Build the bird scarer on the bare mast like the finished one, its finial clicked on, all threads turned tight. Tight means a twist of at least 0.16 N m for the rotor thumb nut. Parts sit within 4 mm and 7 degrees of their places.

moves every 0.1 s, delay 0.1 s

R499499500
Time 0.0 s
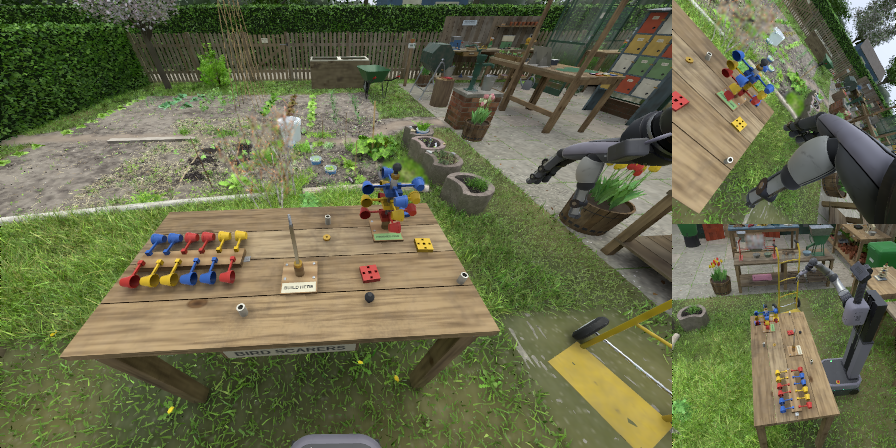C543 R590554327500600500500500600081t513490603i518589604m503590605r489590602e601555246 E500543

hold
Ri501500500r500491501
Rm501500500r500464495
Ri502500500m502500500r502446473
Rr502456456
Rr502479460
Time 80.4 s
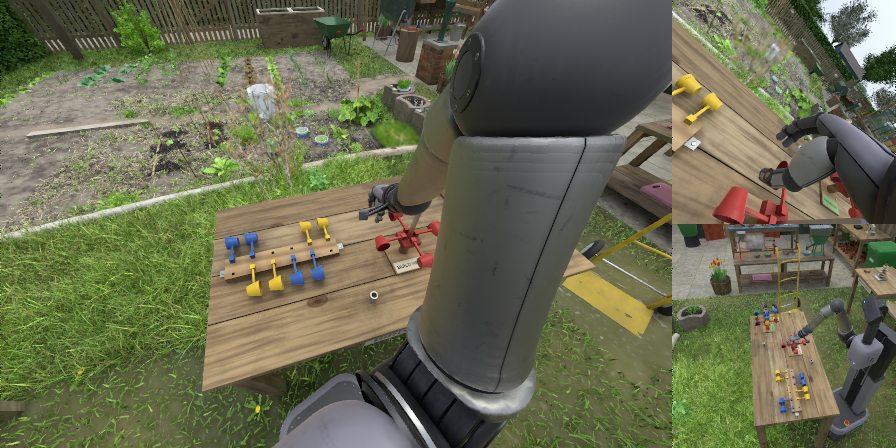C550 R519604354487598512496487599041t512512604i520566605m505566605r492534555e527505280 E467550

R475472510498511516500e500496488
R485484506499507509500
hold
hold
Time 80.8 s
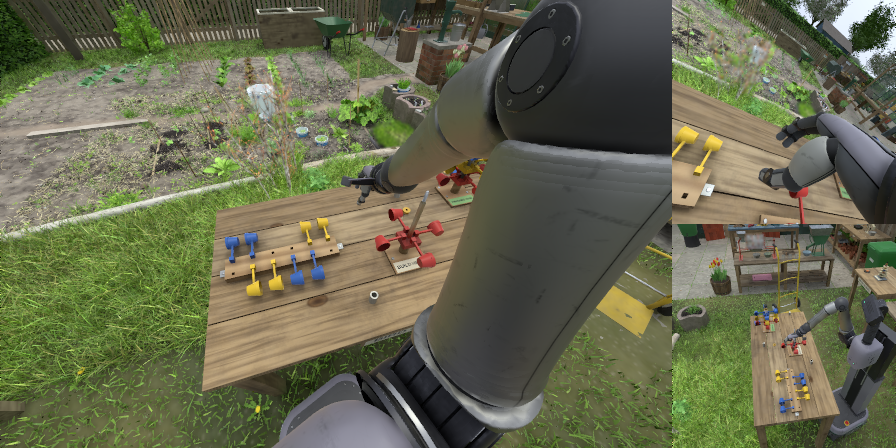C550 R511595358472595513511489599041t512512604i520566605m505566605r492534555e526504276 E467550

hold
hold
hold
R499499499 B500499500
B499494500
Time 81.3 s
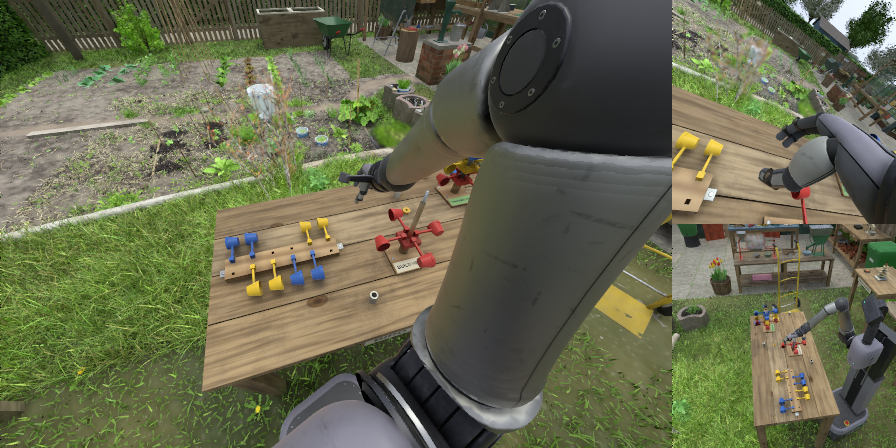C550 R511595358472595513512490599041t512512604i520566605m505566605r492534555e526504277 E467550

B497486501
B494475501
B492464502
B490454502
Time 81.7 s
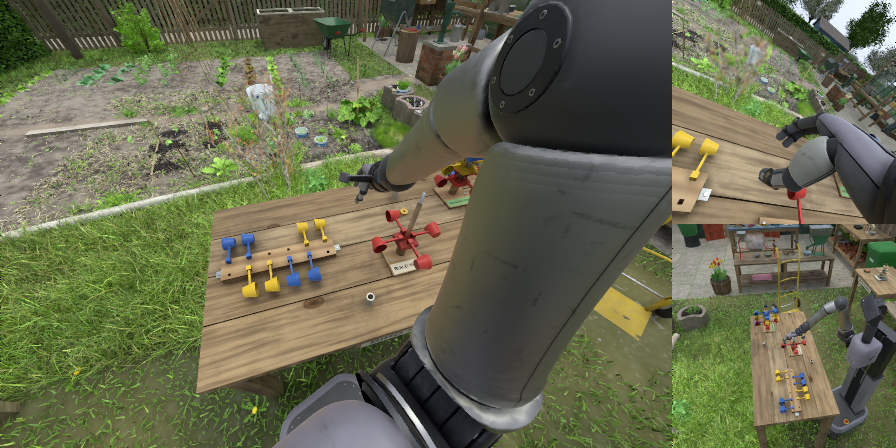C550 R511595358472595514512489599041t512512604i520566605m505566605r492534555e529504278 E467550

B488447503
B486441503
B486437503
B485434503
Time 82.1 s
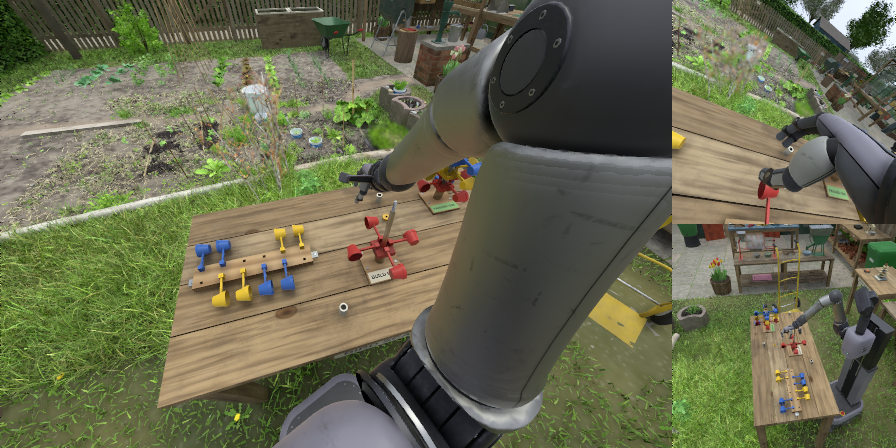C550 R511595358472595513512489599041t512512604i520566605m505566605r492534555e530504278 E467550

B485432504
B485432504
B486435503
B487440503
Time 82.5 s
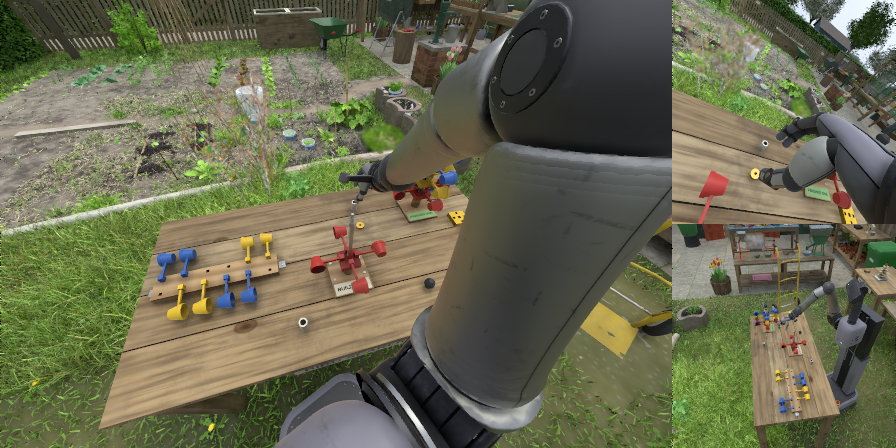C550 R511595358471595513512490599041t512512604i520566605m505566605r492534555e526504276 E467550

B488446503
B489452502
B491461502
B493471502
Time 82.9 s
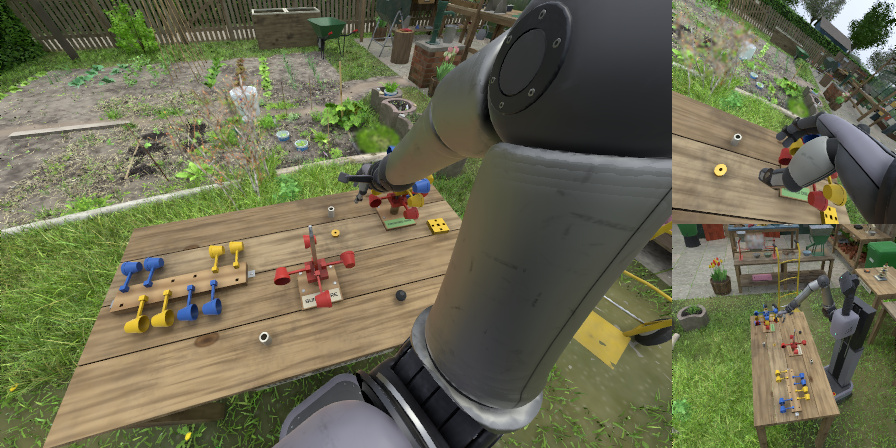C550 R510595358472595513512490599041t512512604i520566605m505566605r492534555e527504277 E467550

R498499499500500500500 B496481501
hold
hold
hold
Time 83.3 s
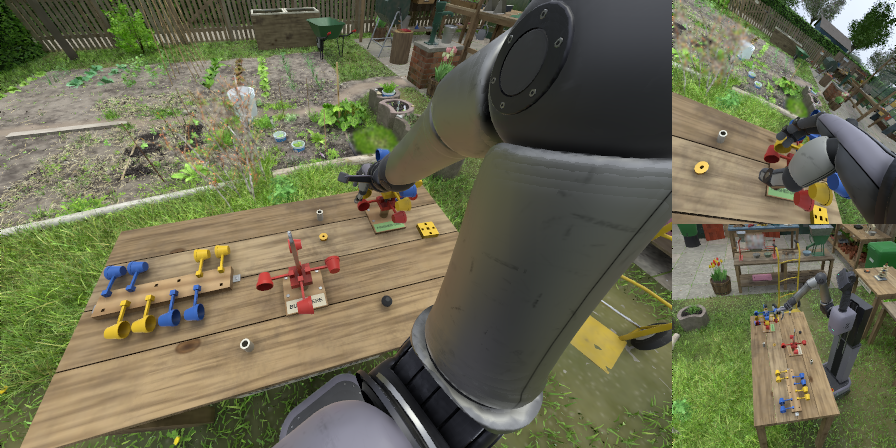C550 R510595358471595513512490599041t512512604i520566605m505566605r492534555e525504276 E467550

hold
hold
hold
hold
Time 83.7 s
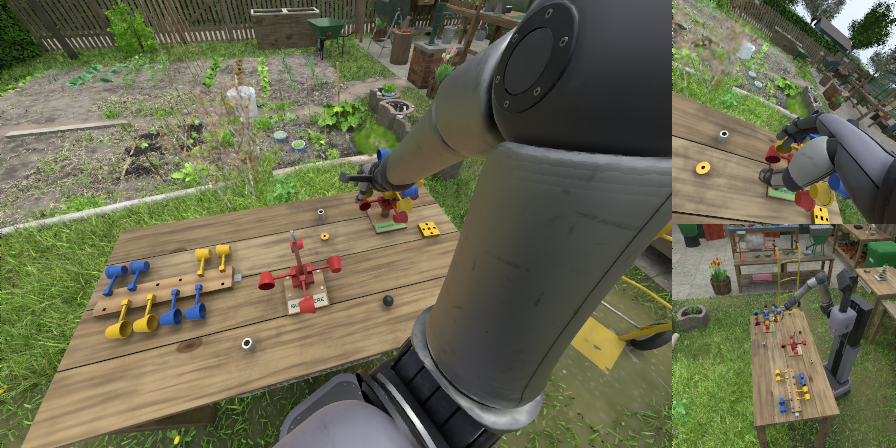C550 R511595358471595513512490599041t512512604i520566605m505566605r492534555e527504276 E467550

hold
R494505503
R488513509500500501500
R477527519500500502500
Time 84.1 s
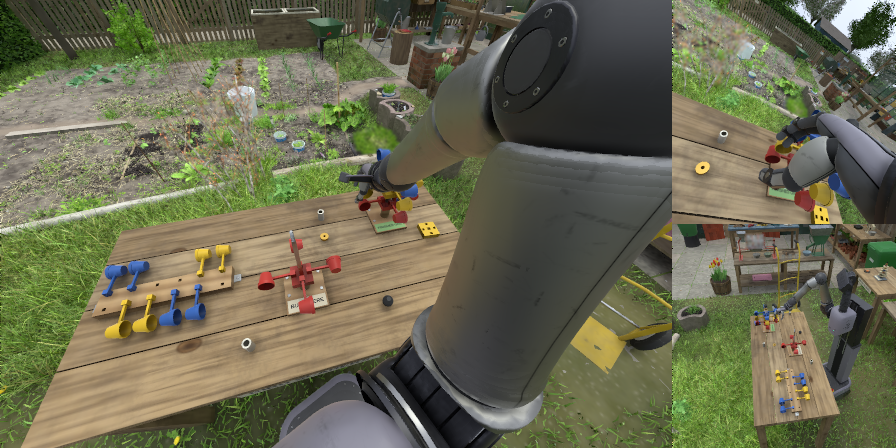C550 R510596359471595513512490599041t512512604i520566605m505566605r492534555e525505278 E467550

R466540529500500504500
R459550538500501506500
R458555546500503508500
R466555551498507511500
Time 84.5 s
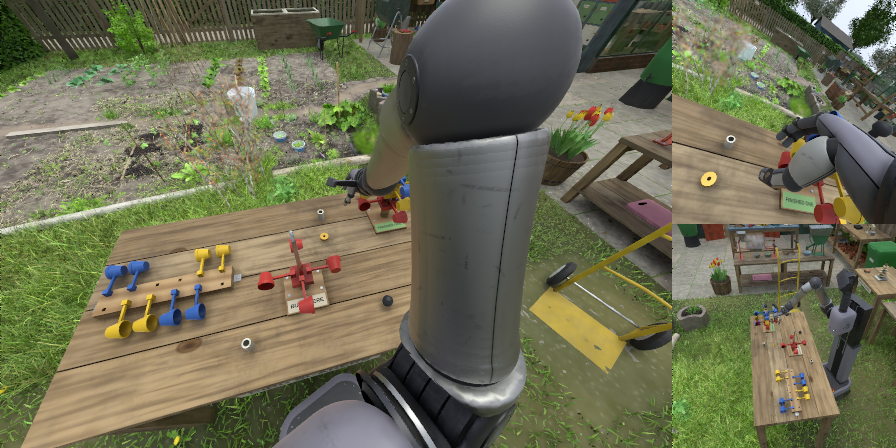C550 R501607368468594513512491599041t512512604i520566605m505566605r492534555e512514294 E467550

R477554553497511514500
R487554545496512514500
R492554535496511513500
R488553523497508509500
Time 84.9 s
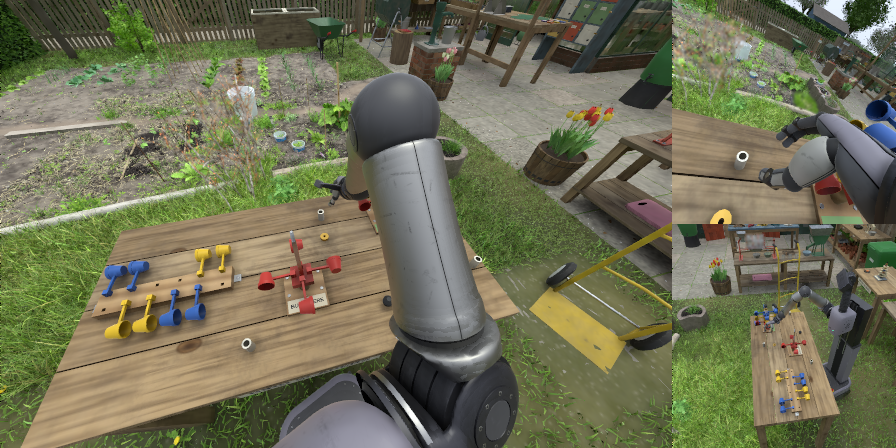C550 R493625383457589513523497597041t512512604i520566605m505566605r492534555e511531310 E467550

R483548514e481546521
R481540508
R483531505
R489519502
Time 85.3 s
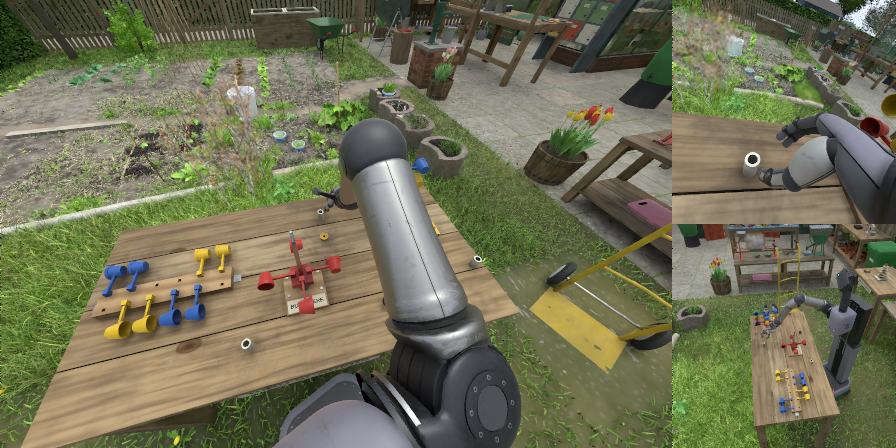C550 R487640388452587514528500596041t512512604i520566605m505566605r492534555e506544315 E467550

hold
R498503499
hold
hold
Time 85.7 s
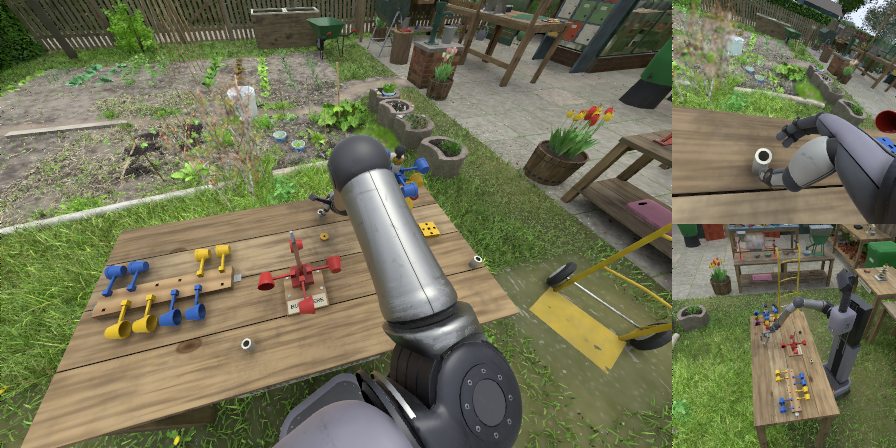C550 R486643389452587514528500596041t512512604i520566605m505566605r492534555e504546316 E467550

hold
R496504500t500504500i500496500m500497500
R493509501t501505500i500498500m500498500
R490514502t500503500i500497500m500497500
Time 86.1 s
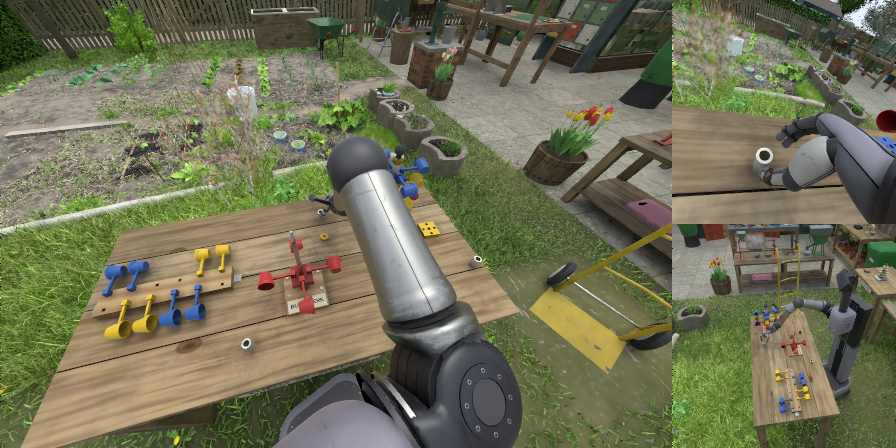C550 R485644389452587514528500596037t513515604i520564605m505564605r492534555e503548316 E467550

R490515502t500505500i500498500
R493511501t500499500i500499500m500501500
Rt500499500m500499500
R498502499
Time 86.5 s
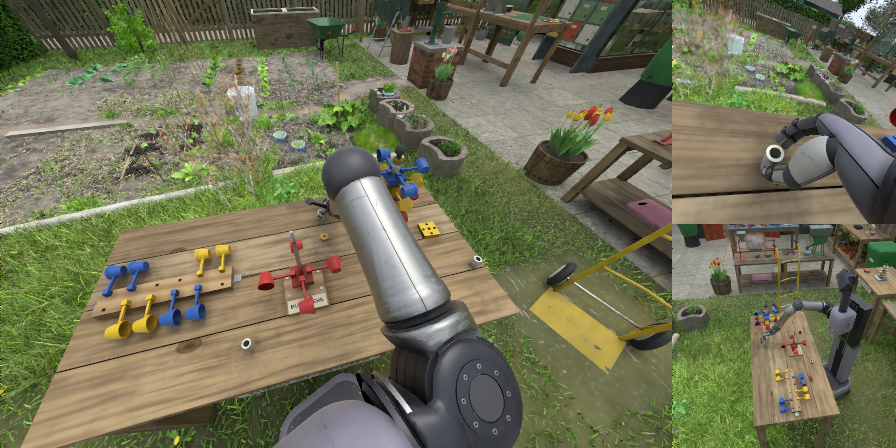C550 R483648390452587514528500596034t513516604i520563605m505564605r492534555e502552317 E467550

Rt500504500i500496500m500496500
Ri500495500m500496500
Rt500505500i500495500m500495500
Rt500504500i500495500m500495500
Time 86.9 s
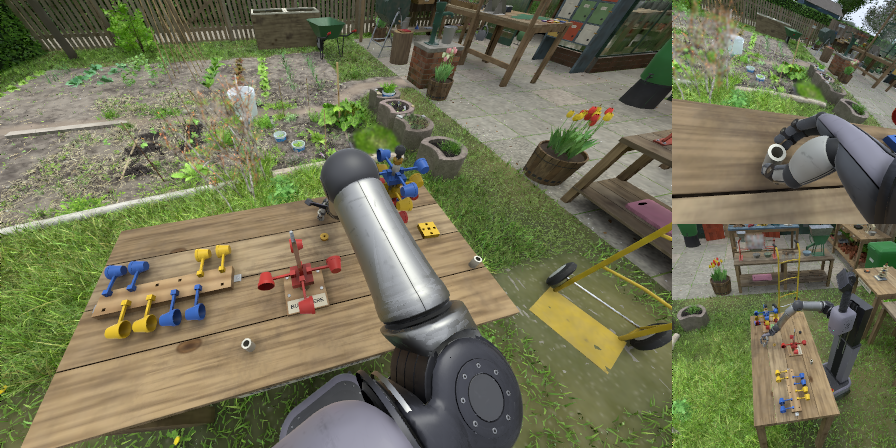C550 R483649390452587514528500596025t513520604i520558605m505558605r492534555e501552317 E467550

Rt500504500i500495500m500496500
Rt500504500i500495500m500495500
Rt500504500i500495500m500495500
Rt500499500i500499500m500495500
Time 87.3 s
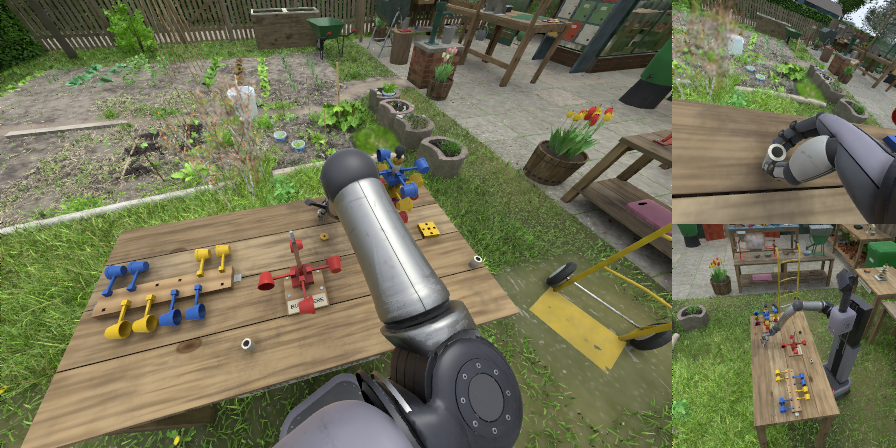C550 R483649390452587514528500596019t513522605i520554606m505554605r492534555e501552317 E467550

Rt500504499i500498499m500499499
Rt501511497i499496498m500498498r500500498
Rt501517495i499494498m500496498
Ri499494498m500495498r500500497
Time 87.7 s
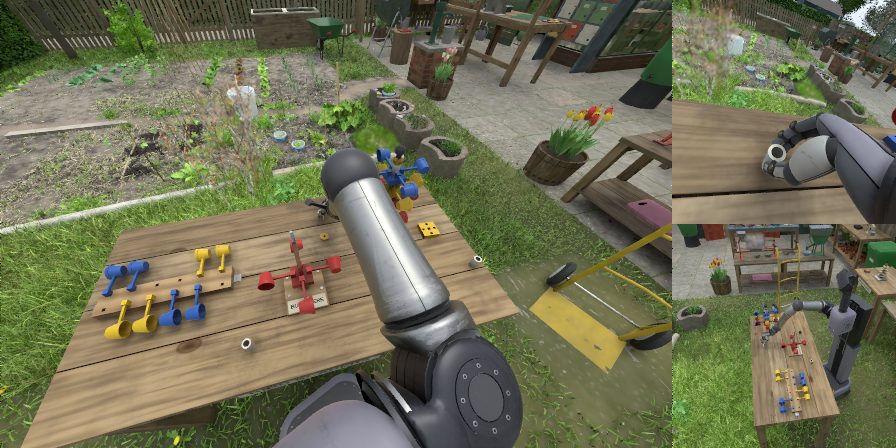C550 R483649390452587514528500596017t513524604i520553605m505554605r492534554e501552317 E467550

R500498499i499493498m500494498
R500493499t501513496i499492498r500500498
R500487499r500500498
R499478499r500500498
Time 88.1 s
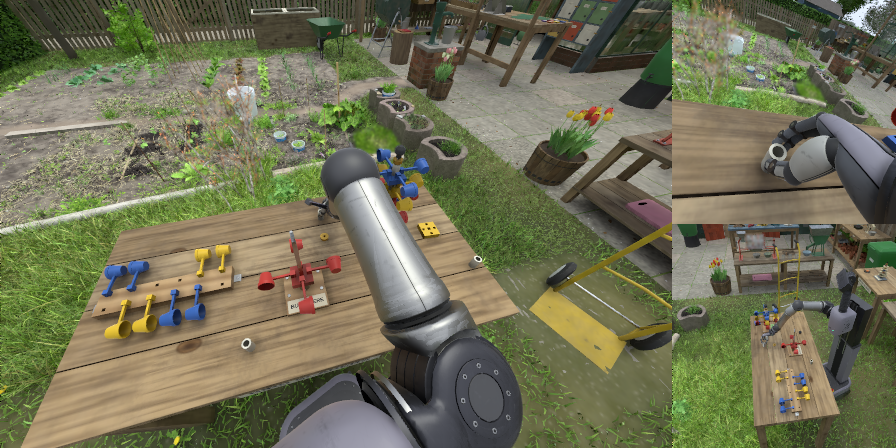C550 R483647390452587514528500596016t513525604i520553605m505554605r492534551e502551316 E467550

R499471499
R499471499r500500498
R500475498
R500484498
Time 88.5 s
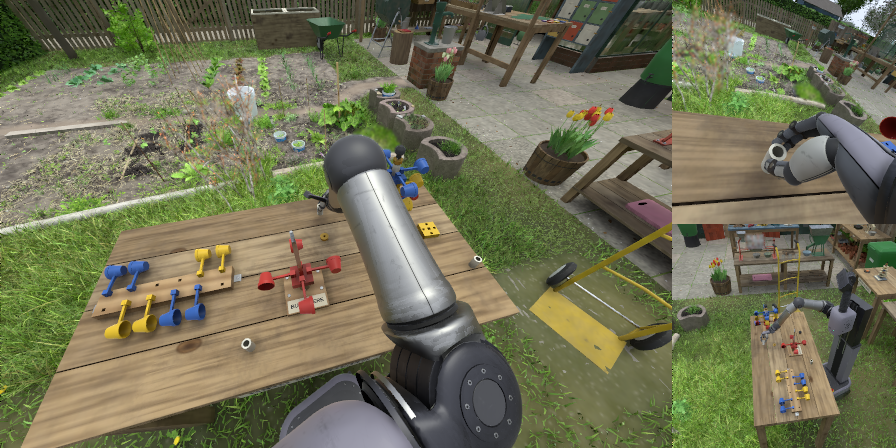C550 R483639390452587514528500596016t513525604i520553605m505554605r492534549e503544315 E467550

R500491499r500501498
hold
hold
hold
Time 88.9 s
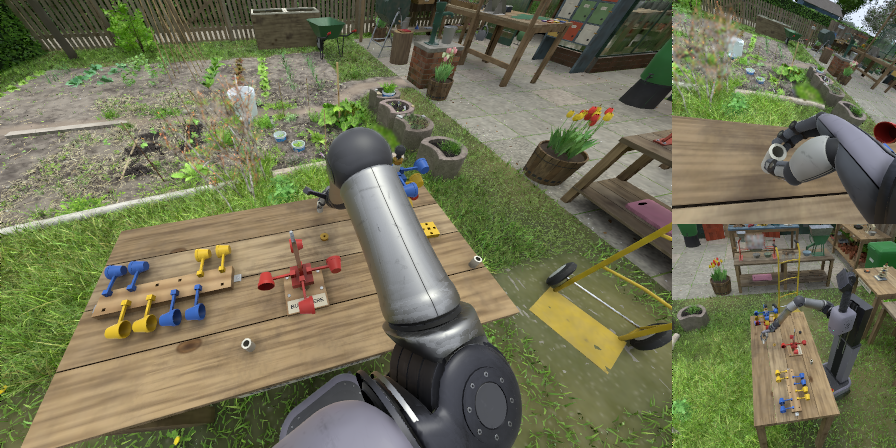C550 R483638390452587514528500596016t513525604i520553605m505554605r492535547e504543314 E467550

Rr500501500
R500497499
R500491498
R499483497501498499500
R498473491502492496500
R496467484503485493500
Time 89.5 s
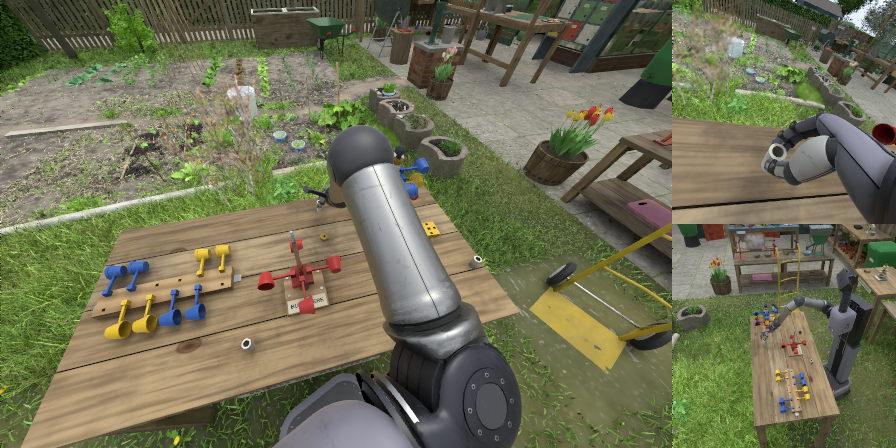C550 R483635389452587514527500596016t513525604i520553605m505554605r492536547e505540313 E467550

R493462476505476490500
R491460469505468488500
R490459464505463487500e550465486
R490460461504460488500e573474490
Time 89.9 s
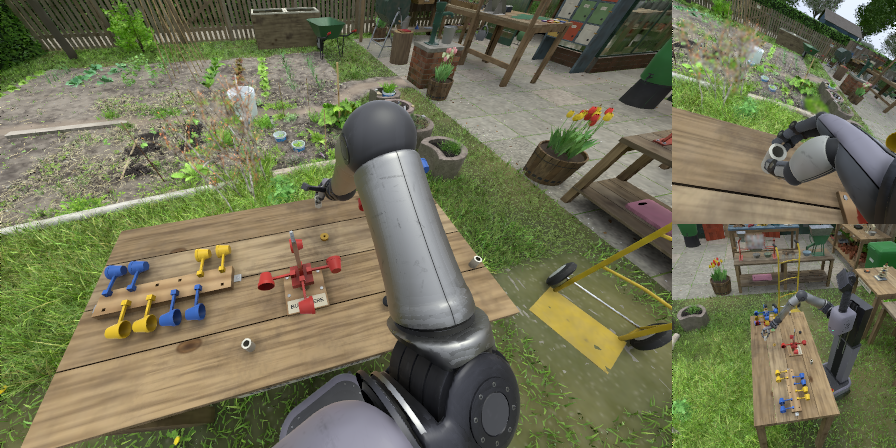C550 R481624382459591507502494600016t513525604i520553605m505554605r492536547e514529309 E467550

R490463462503461489500
R490465466503463491500e612520502
R490465469502465492500e610543505
R491461469501463493500e592555505
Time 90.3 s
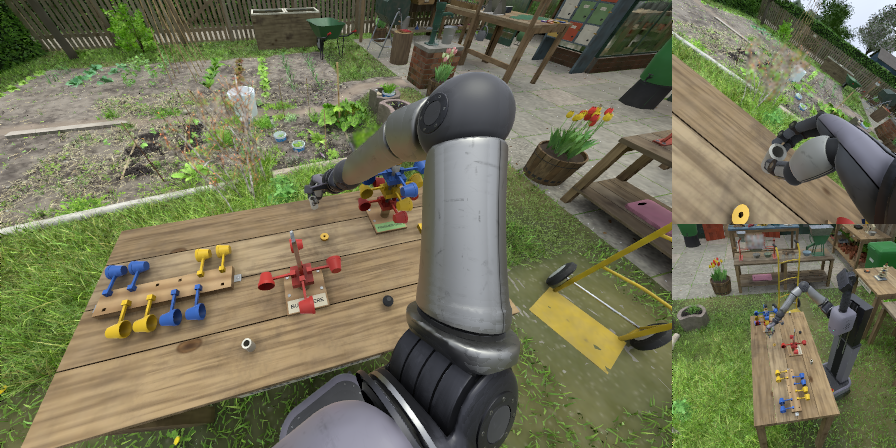C550 R478614371470595494462493592016t513525604i520553605m505554605r492536547e543529308 E467550

R491459466500460494500
R491457463498457495500
R491458461496455496500
R490458460495455498500
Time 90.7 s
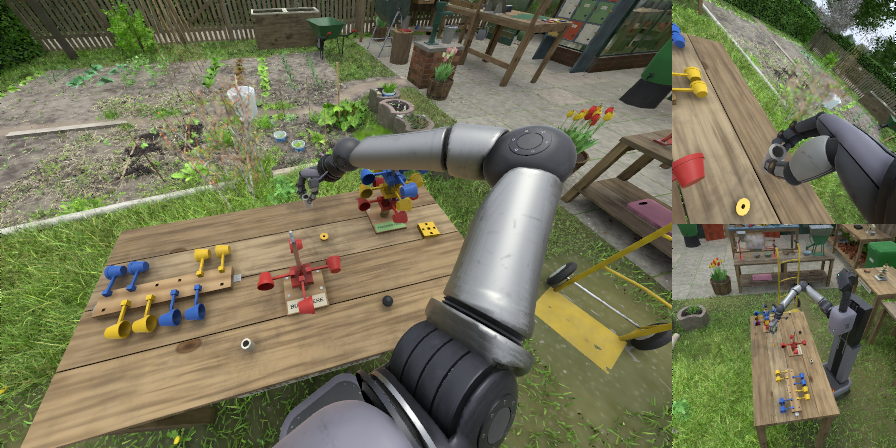C550 R475600359483597482424498565016t513525604i520553605m505554605r492536547e559543309 E467550

R489459459493455499500
R489459459492456500500
R488460460490456501500
R488461460489457503500
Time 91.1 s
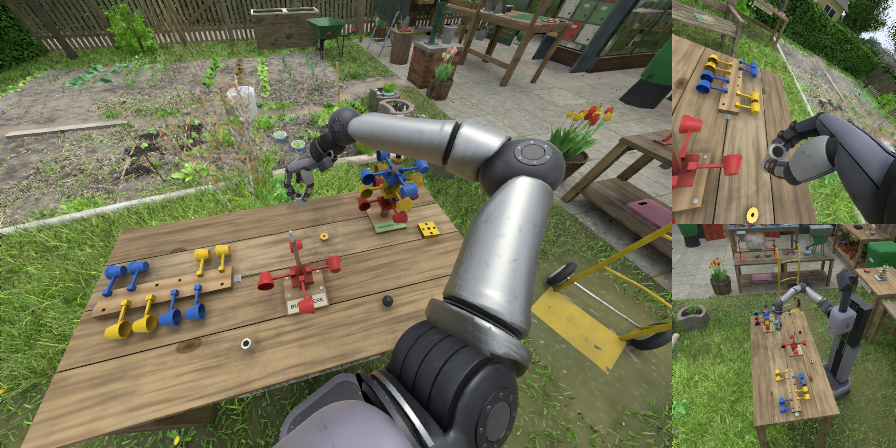C550 R473589348494596471404502529016t513525604i520553605m505554605r492536547e556544311 E467550

R489464461488460504500
R493470462489466504500
R496479464491474503500
R500490467494484502500
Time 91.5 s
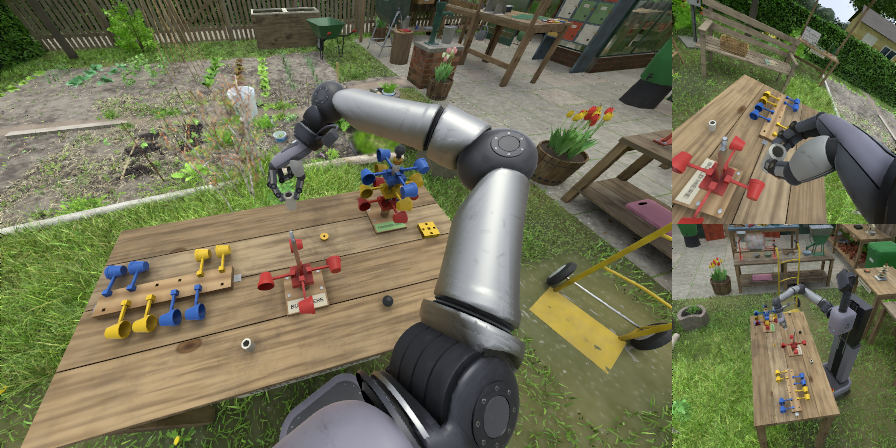C550 R470578335506591459401499484016t513525604i520553605m505554605r492536547e549542314 E467550

R502497473497491501500
R502500482
hold
hold
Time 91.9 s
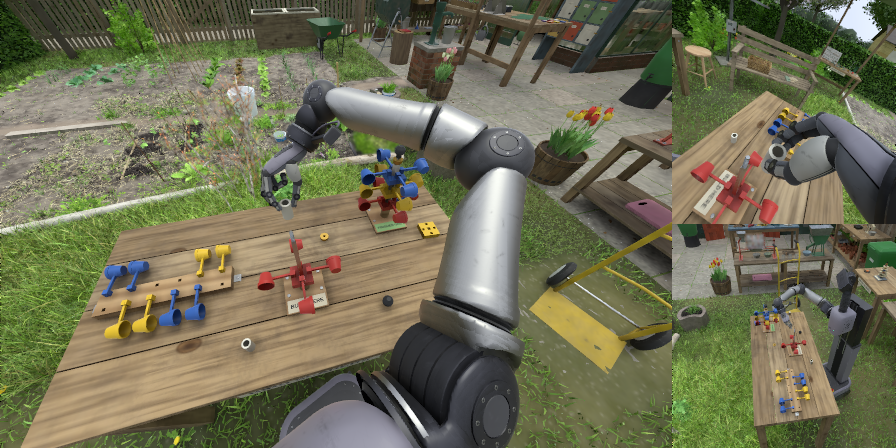C550 R471577328508590457403498477016t513525604i520553605m505554605r492536547e550543314 E467550

hold
R500500499
hold
R500500497
R502501490
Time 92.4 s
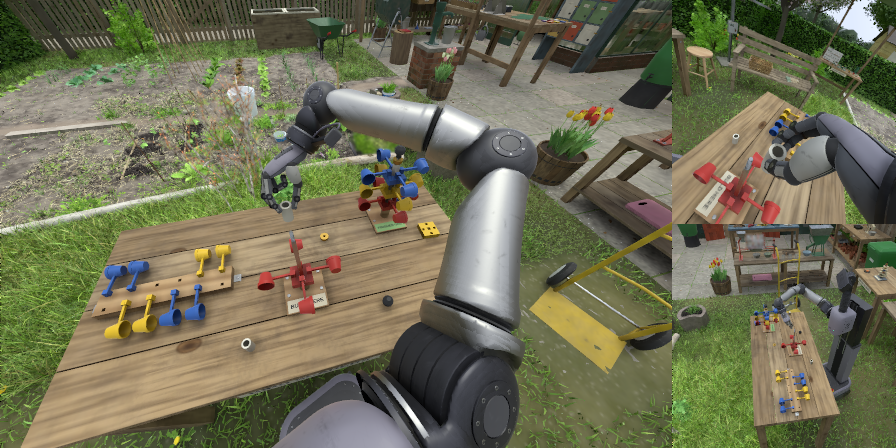C550 R471577328508590457403498477016t513525604i520553605m505554605r492536547e551543313 E467550

R503502483
R504504479t502513496m500493497r499501499
R504507480500501499500
R502509486
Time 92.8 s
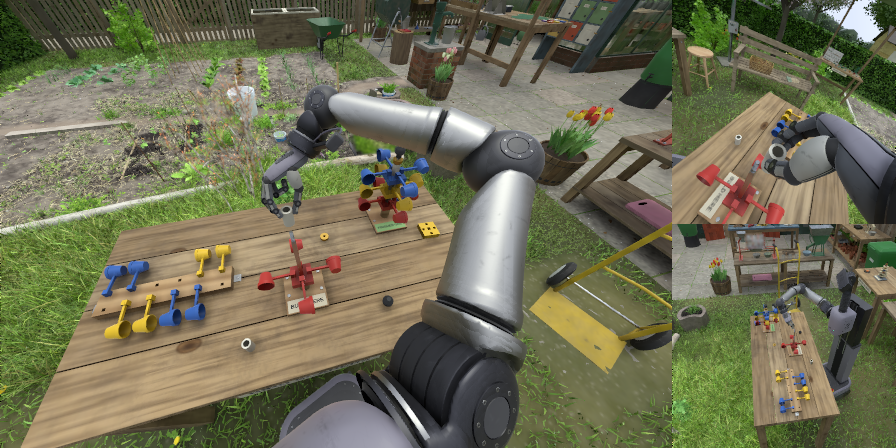C550 R472578323508590457403498477016t513524604i520553605m506553605r491536547e554543312 E467550

R501513492e506508501
R500518496500500500500
R500522498
R500523499
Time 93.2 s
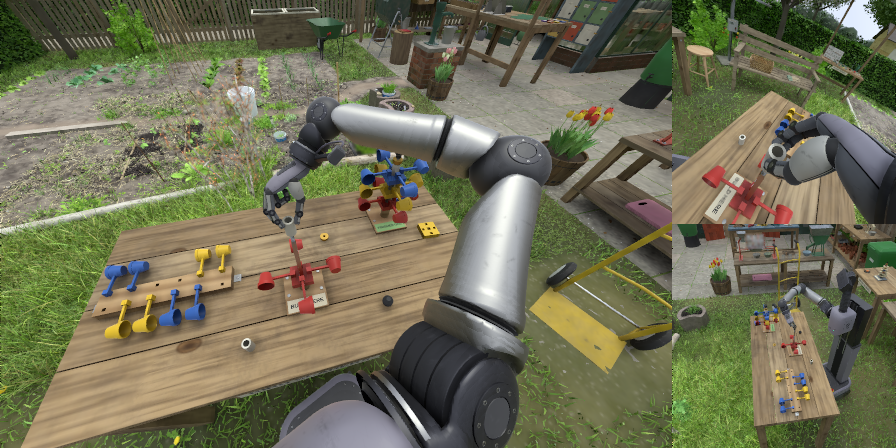C550 R472583321508590457403498477016t514524604i520553605m506553605r491537546e556546312 E467550

R499522499
R499519499
R499515499
hold
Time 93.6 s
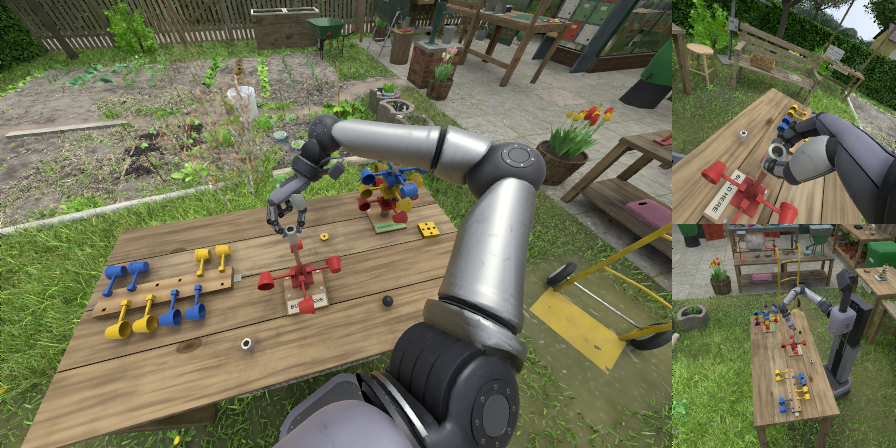C550 R472589321508590457403498477016t514524604i520553605m506553605r491537546e556548313 E467550

hold
hold
hold
R499507499
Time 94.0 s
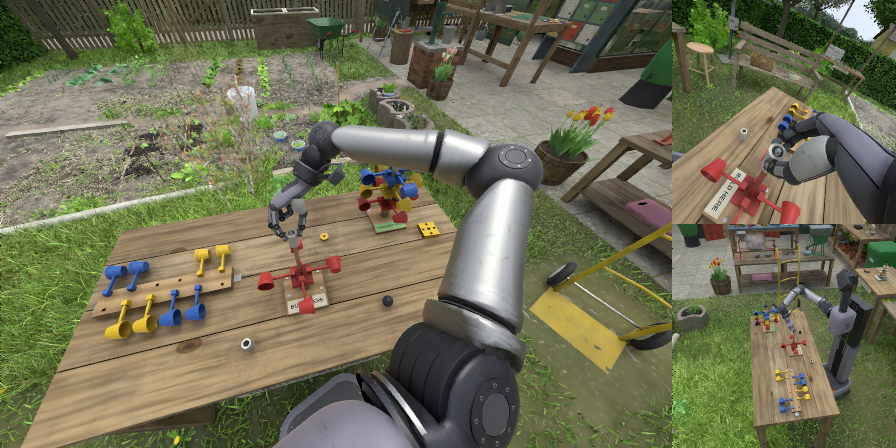C550 R472591321508590457403498477016t514524604i520553605m506553605r491537546e556548313 E467550

R499516499
R500531499
R500543499
R499552499
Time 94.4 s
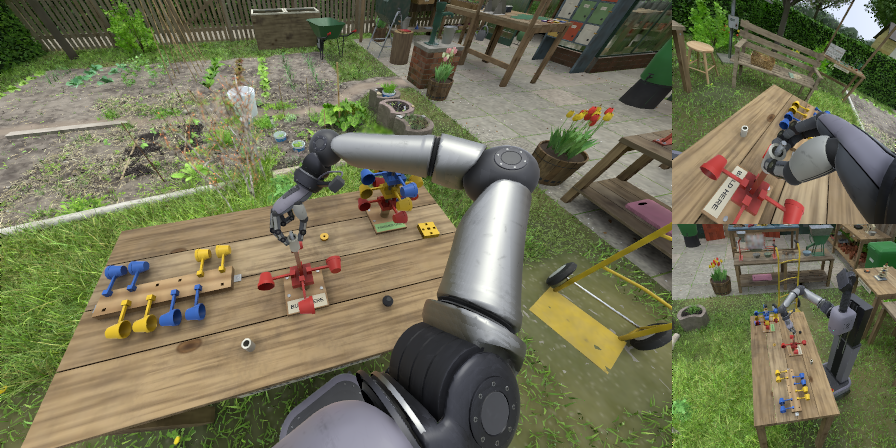C550 R472599321508590457403498477016t514524604i520553605m506553605r491537546e556550314 E467550

R499556499
R499557499500500500500
R500555499
R500546499
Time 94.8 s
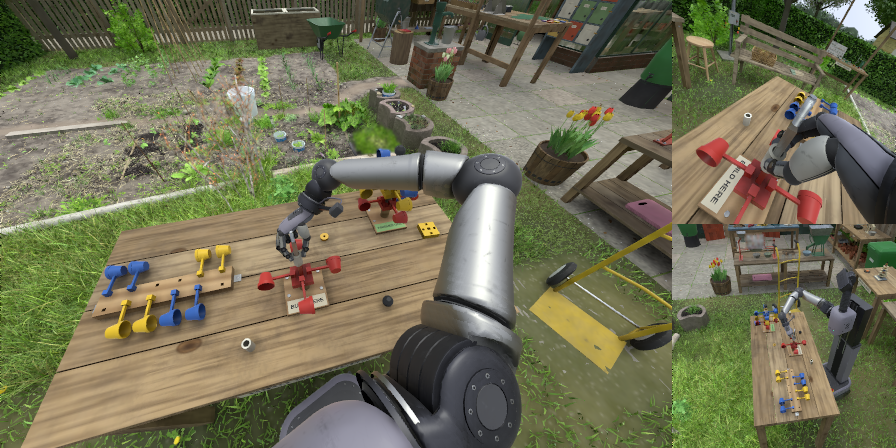C550 R472616321508590457403498477016t514524604i520553605m506553605r491537546e554555317 E467550

R500535499500500500500
R500524499
R500517499t500510497i499494498m499495498
Rt500503499i500498499m500498499
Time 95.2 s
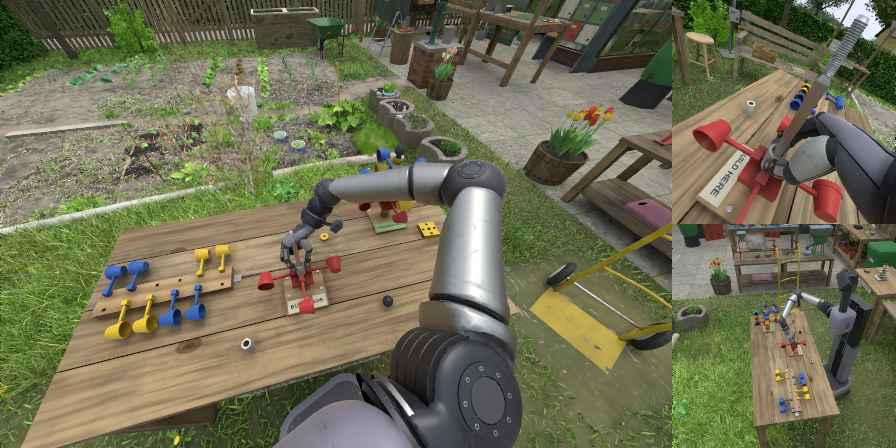C550 R472626321508590457403498477016t514524604i520553605m506553605r491537546e552558318 E467550

R499505499t500499500i500501500m500501500
Rt500498500i500503500m501502500
Rt500497500i500504500m500504500
Rt500496500i500504500m500505500
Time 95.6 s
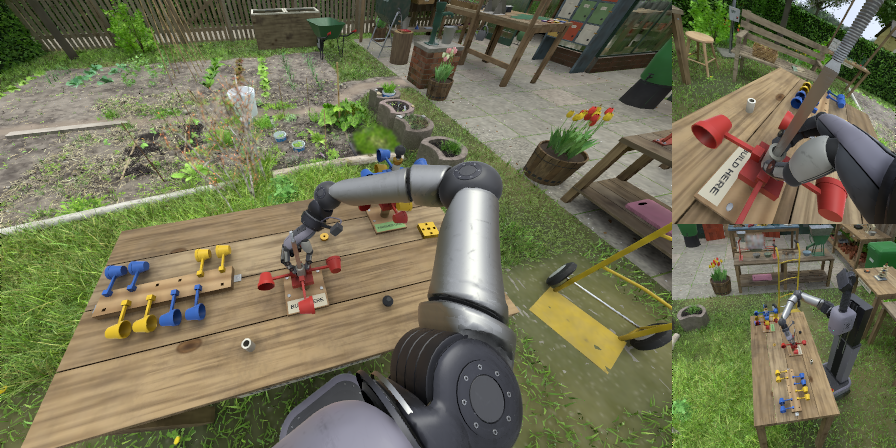C550 R472627321508590457403498477021t514522604i520555605m506555605r491537546e551559318 E467550

Rt500491500i500510500m500509500r500499504
Rt499493500
Rr500499504
Rr501499504
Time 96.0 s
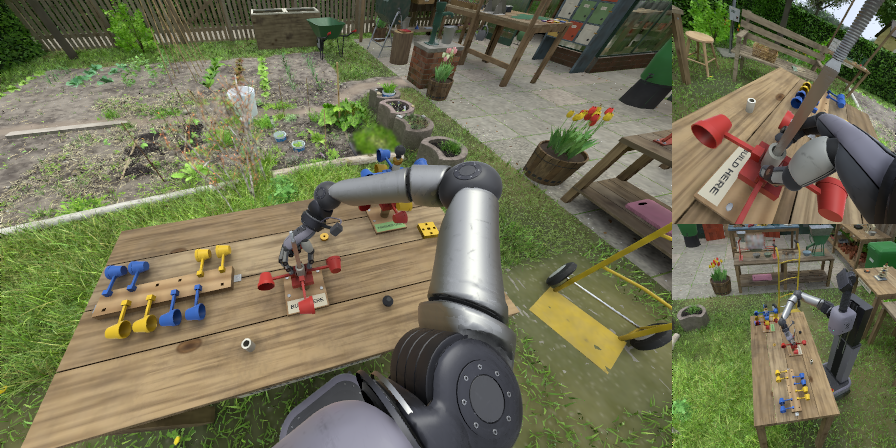C550 R472627321508590457403498477037t513514604i521565605m506564605r491535550e551559318 E467550

Rm499501501r501499504
Rr500499504
Rr500499503
Ri499500500
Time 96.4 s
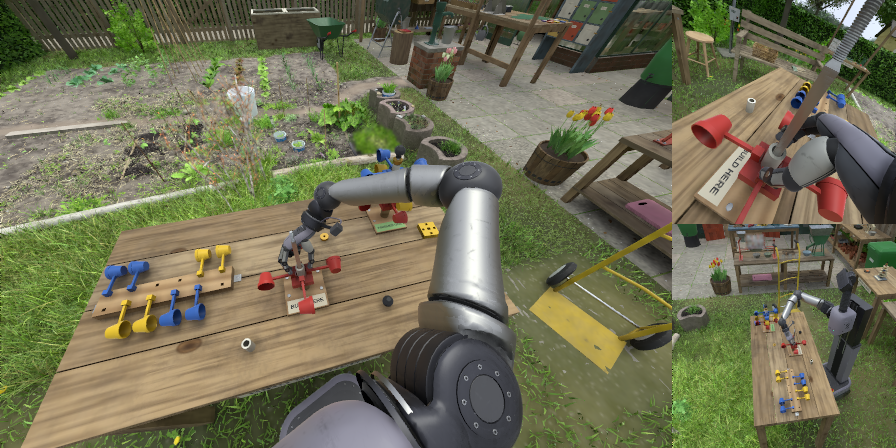C550 R472627321508590457403498477039t513514604i520565605m505565606r492534555e551559318 E467550

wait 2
R499492503
R498484507
R496473515e498496500
R495466521t500496500i500504500m500504500e496493500
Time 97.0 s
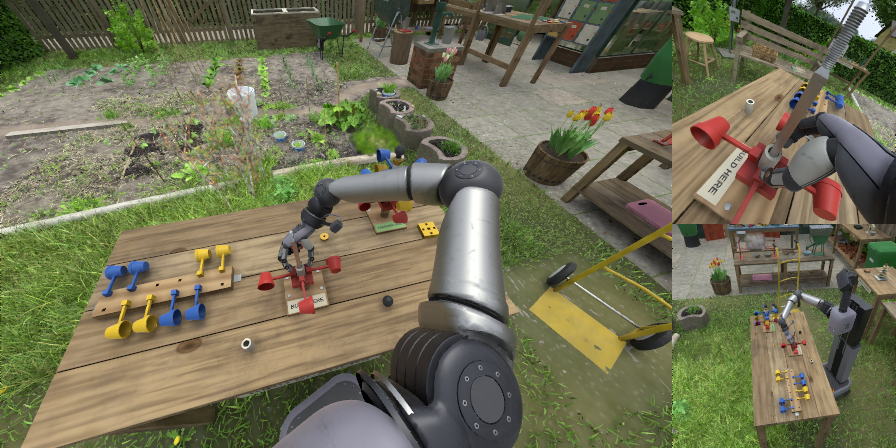C550 R472624323508590457403498477039t513514604i520565605m505565606r492534556e551558318 E467550

R498463526500502499500t500487500i500512500m500513500
R504466527501506498500t500482500i500518500m500518500
R517476521502513495500
R533487513504520492500
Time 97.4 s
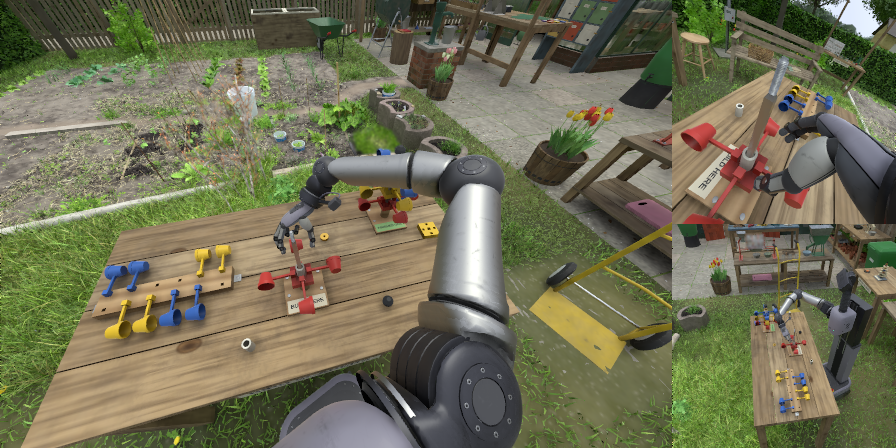C550 R473613331508590457402500482071t512498605i520582606m505581606r492534556e552555317 E467550

R551497507506529489500
R564503504507535488500
R574506502508539488500
R577509502508540489500
